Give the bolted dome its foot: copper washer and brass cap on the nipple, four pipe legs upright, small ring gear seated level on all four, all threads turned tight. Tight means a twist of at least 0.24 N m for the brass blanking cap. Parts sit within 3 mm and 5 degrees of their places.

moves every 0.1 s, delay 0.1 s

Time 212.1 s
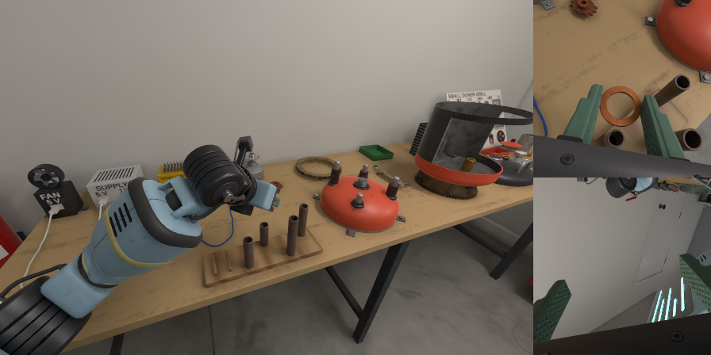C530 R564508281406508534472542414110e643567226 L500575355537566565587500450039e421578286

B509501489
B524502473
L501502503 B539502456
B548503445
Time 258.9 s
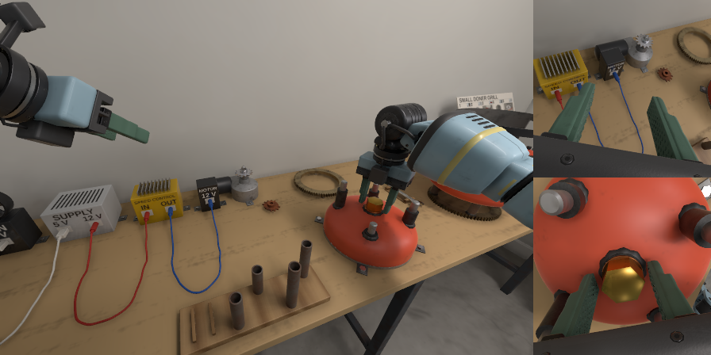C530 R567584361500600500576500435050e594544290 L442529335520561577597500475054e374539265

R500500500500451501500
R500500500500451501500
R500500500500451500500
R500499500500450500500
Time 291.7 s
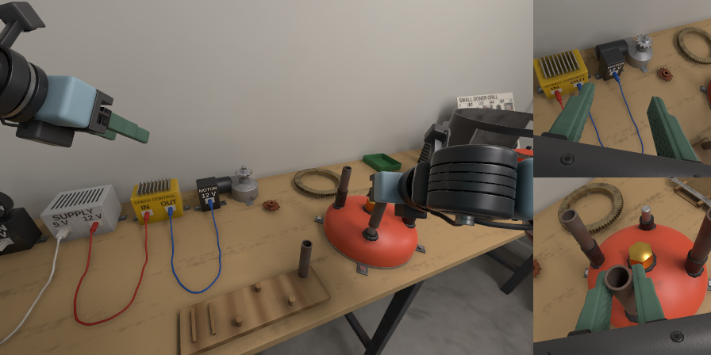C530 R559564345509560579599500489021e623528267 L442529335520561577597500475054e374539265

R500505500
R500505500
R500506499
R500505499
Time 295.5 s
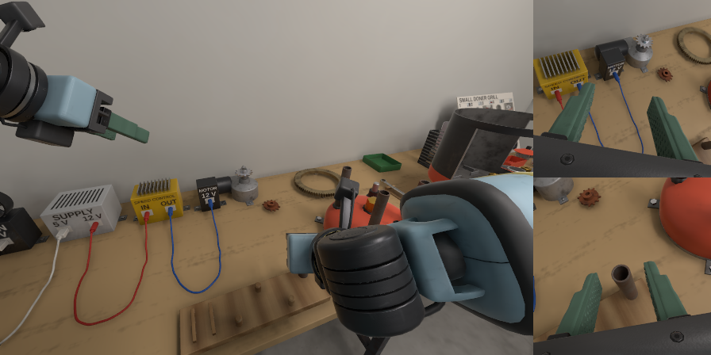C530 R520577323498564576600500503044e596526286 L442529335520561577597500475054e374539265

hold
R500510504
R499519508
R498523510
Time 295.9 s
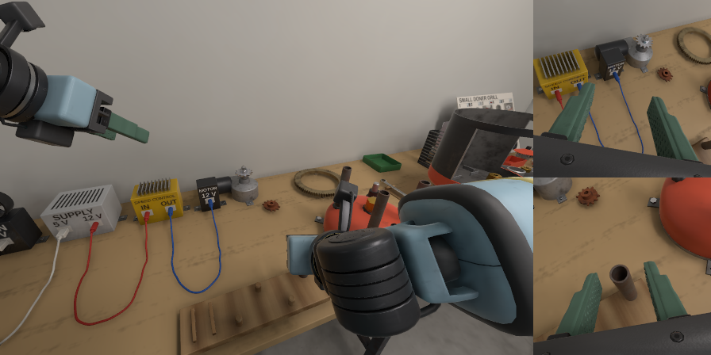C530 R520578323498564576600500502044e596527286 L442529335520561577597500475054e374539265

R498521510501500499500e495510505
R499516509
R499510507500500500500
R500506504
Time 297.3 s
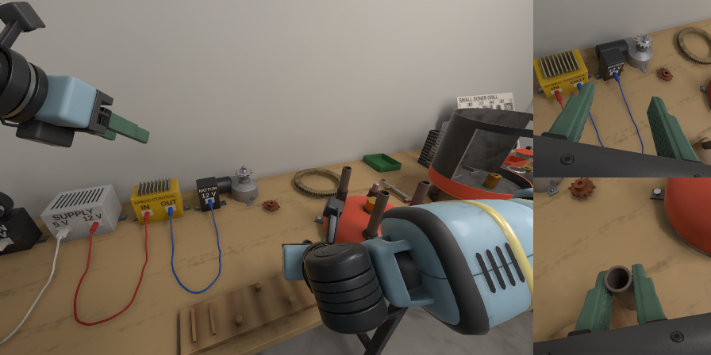C530 R519588329498564577600500502021e594533288 L442529335520561577597500475054e374539265

R501472501e504484495 L506512504496496500500
R503467503e508479492 L507514505495496500500
R514467514500498500500e520483486 L508518507494496501500
R526471525500495500500e531491480 L509521508493494501500
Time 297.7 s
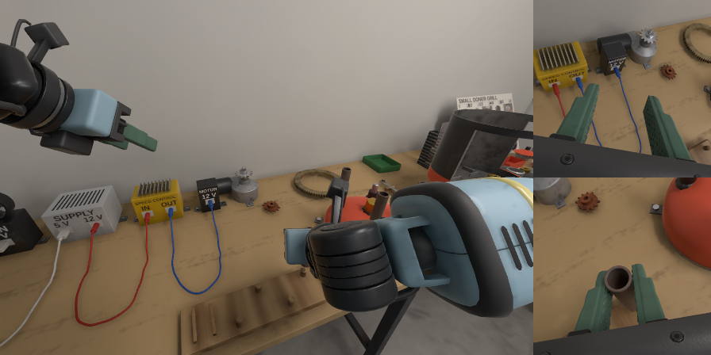C530 R520578329498564577600500503021e596527286 L445534337516565574598498480046e377540268

R533474531501494501500e536496477 L511521508493494500500
R535479531500494500500e533500478 L511522508493494500500
R535481532500494500500e527502480 L510522508493494500500
R535483533500494500500e523503482 L510523507493493500500
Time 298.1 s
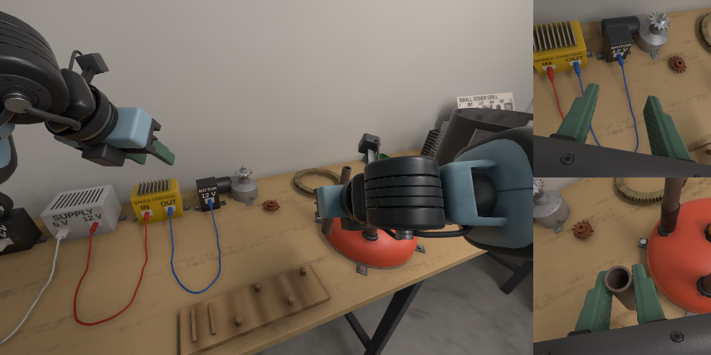C530 R533566341492564576599500511021e610524277 L449543340509573568599497489046e383541273

R536486533501494500500e519503484 L511524507492493500500
R537486534501494500500e515503487 L511523508492494500500
R537489534500494500500 L510523508493494500500
R537490534500494500500 L510523507493494500500
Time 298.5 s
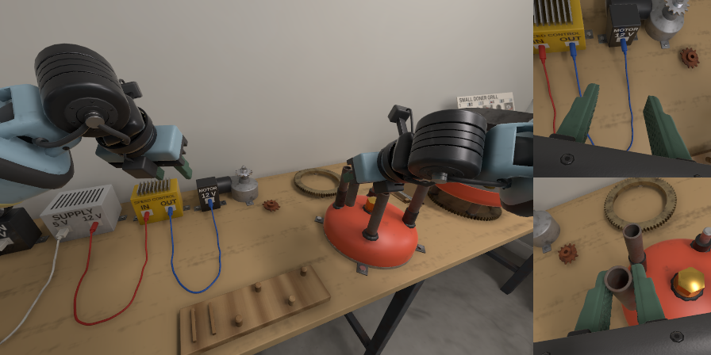C530 R548559356485564575598500520021e619525270 L454554344503580559600496500046e390543279

R537492533500493499500 L510523507493494500500
R537494533500493499500 L510521507494494499500
R535500533501494500500 L509518505494495499500
R532504530501495500500 L507515504495496500500
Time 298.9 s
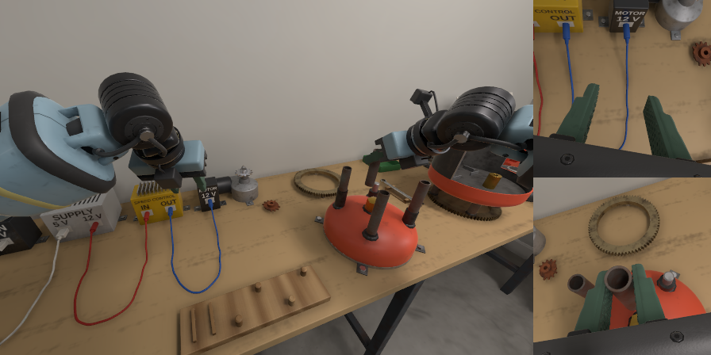C530 R565556372477565573596500530021e621528269 L458563347499586551599496509046e397545283

R523509521500496499500 L505511504497497500500
R512512511 L504509503498498500500
R504509504
hold
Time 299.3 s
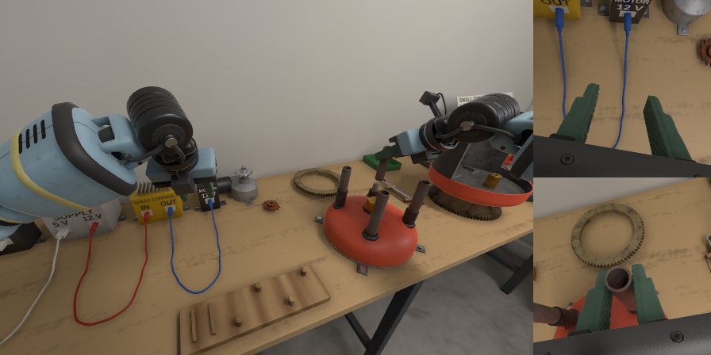C530 R574559381473564572594500535021e619533272 L460568349497589546599496514046e401547285

hold
R500499499500499500500 L500500500
hold
R500500500
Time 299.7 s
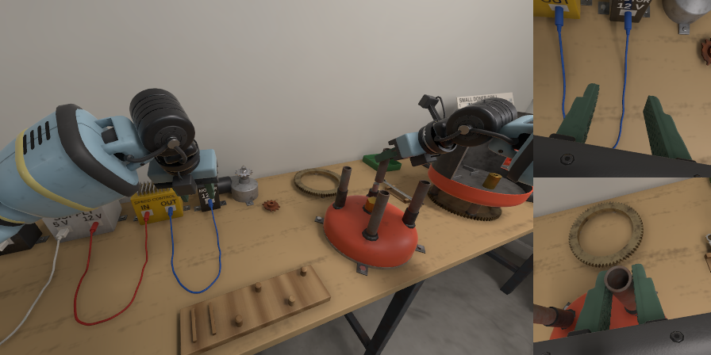C530 R575560382473564572593500536021e620533272 L461569349496589546599497515046e401547286

R498500501
R497501501
R498503500
R499505500
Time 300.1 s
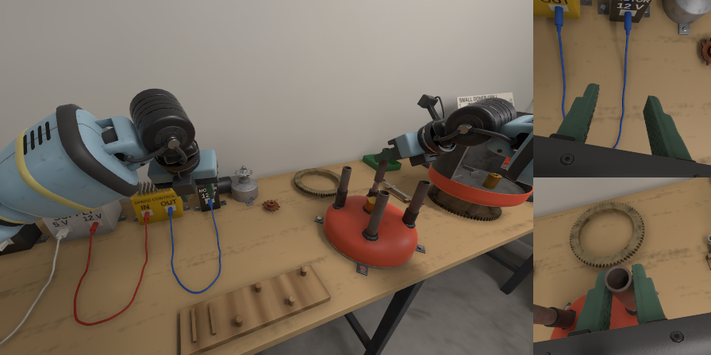C530 R574560382473564571593500536021e619533272 L461569349496589546599497515046e401547286

R500506500
R500506500
R501505499
R501505499
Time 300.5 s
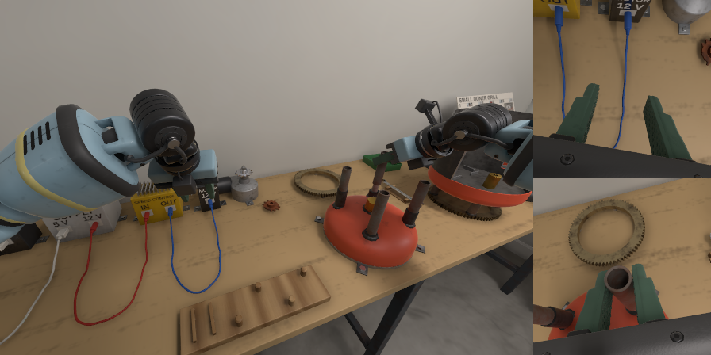C530 R574563382473564571593500536021e619534272 L461569349496589546599497515046e401547286

R500505500
R500505500
R500505500e499498500
R500505500
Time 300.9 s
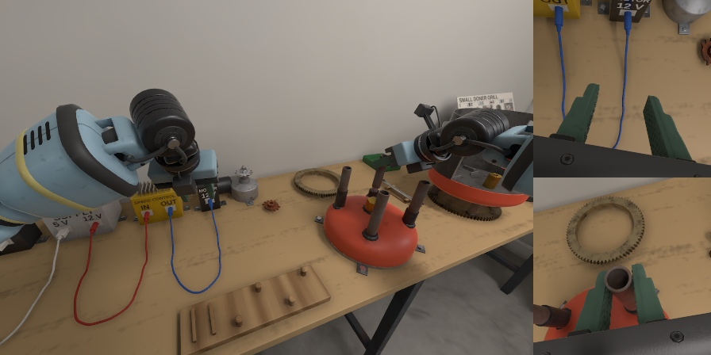C530 R574565382473564571593500536021e620535272 L461569349496589546599497515046e401547286

R500504500
R500505500
R500505500
R500504499
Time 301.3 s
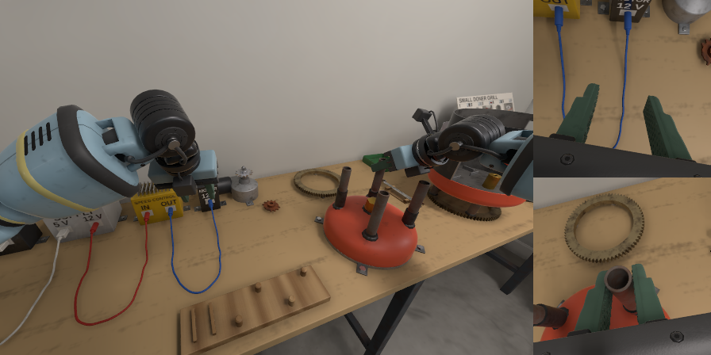C530 R574568382473564571593500536021e620536272 L461570349496589546599497515046e401547286

hold
hold
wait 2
R500501500500500500516
hold
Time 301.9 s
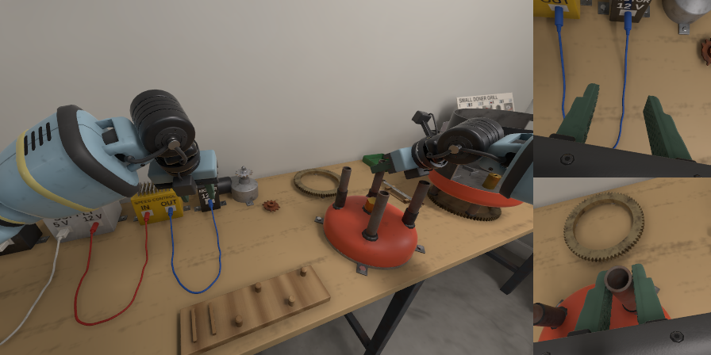C530 R574569382473564572593500536021e620536272 L461570349496589546599497515046e401547286

hold
hold
hold
hold
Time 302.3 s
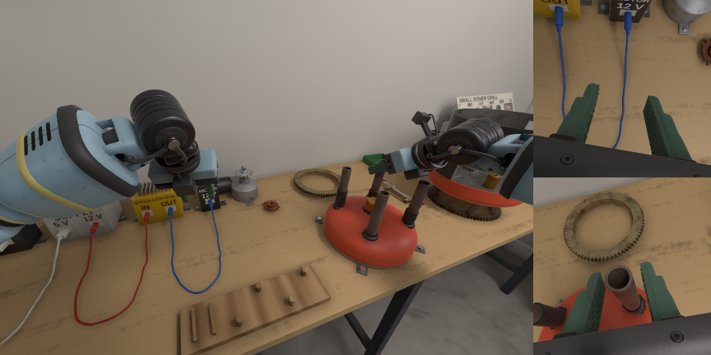C530 R574569382473564572593500536037e620536272 L461570349496589546599497515046e401547286

hold
R502491496 L499505500499499500500
R502481491500500500509 L498510501498498500500
R499471489498500499500 L498512501497497500500
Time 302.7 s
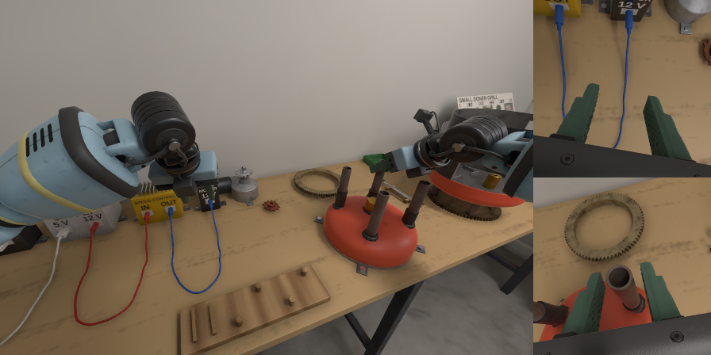C530 R575566381473564572593500536037e620536271 L460571349496589545599497516046e401548285

R492467490495500498500 L499512501497497500500
R477474497490499496500 L499515501497497499500
R463485505485499493500 L499519501496496499500
R453495509484499492500 L499522502496496500500
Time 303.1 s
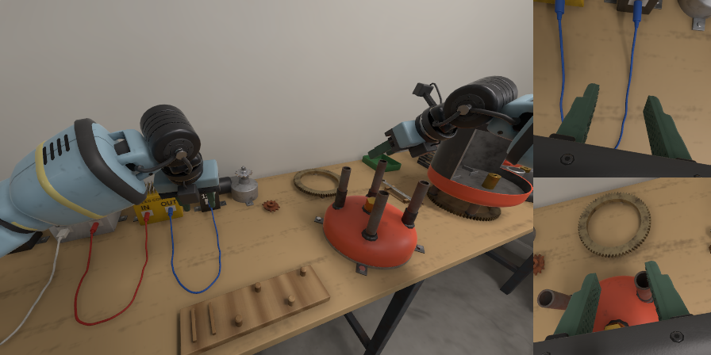C530 R570555378474571566593500536046e617529273 L460576350495591541598497520046e402550286

R450502508486499493500e443484530 L500521502496496500500
R451507505487500494500 L501516501497497500500
R455508504488500494500 L501511500498498500500
R465508503491500495500 L501509501498498500500
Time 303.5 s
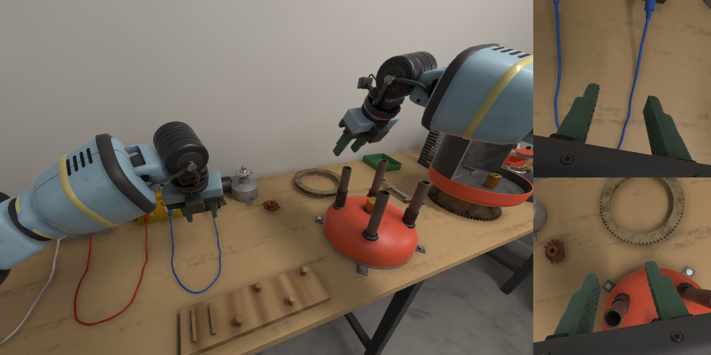C530 R547555381483587546593498538046e592522286 L460585350492594535597498526046e404554287

R477506502495500497500 L501508501
R490503501498500499500 L501505500499499500500
R497501500
hold
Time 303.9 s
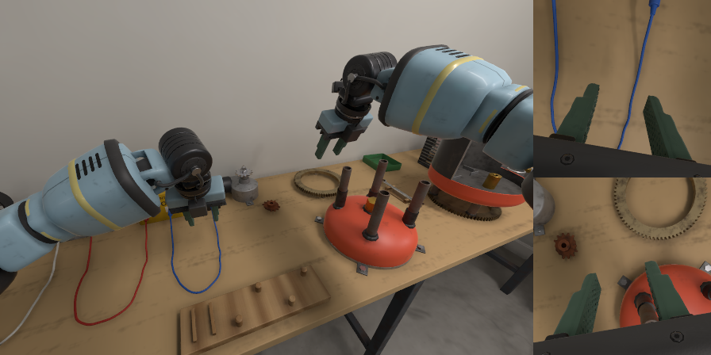C530 R538557381487591540592497538046e577522291 L460588350492594532596499528046e405555287

hold
hold
B503497500
B508493500
B513488500
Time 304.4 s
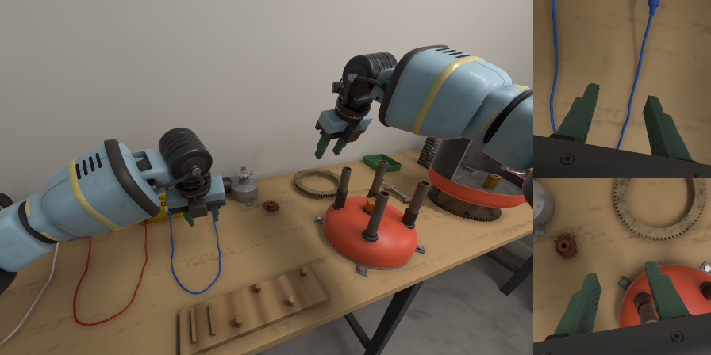C530 R538557382487591540592497538046e577523291 L460588351492594533596498528046e405555287

B518483500
B523479500
B527475500
B530471500
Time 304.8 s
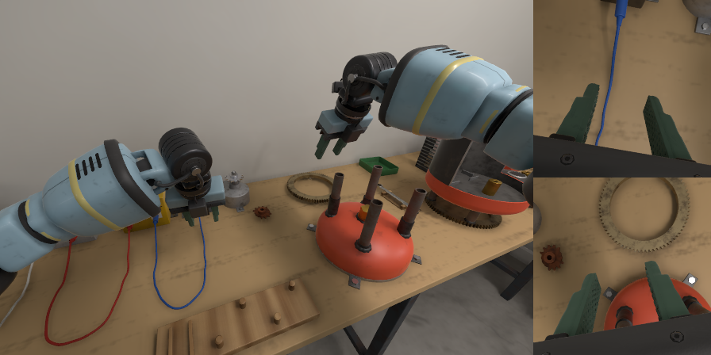C530 R538557382487591540592497538046e577522291 L460588351492594533596498528046e405555287

B533468500
B536466500
B537465501
B538465501
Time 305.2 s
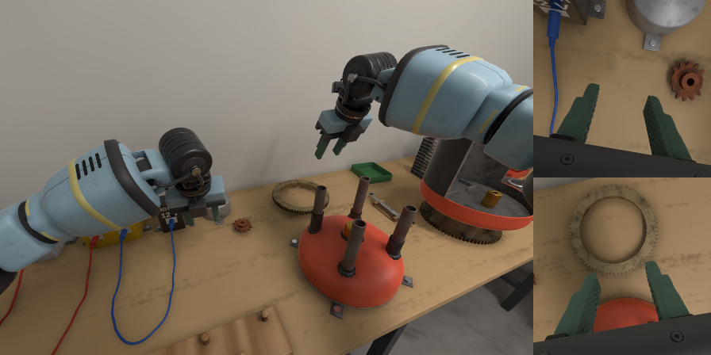C530 R538557381487591540592497538046e575522289 L460588350492594533596499528046e403555285

B538464500
B538464500
B536466500
B534468500
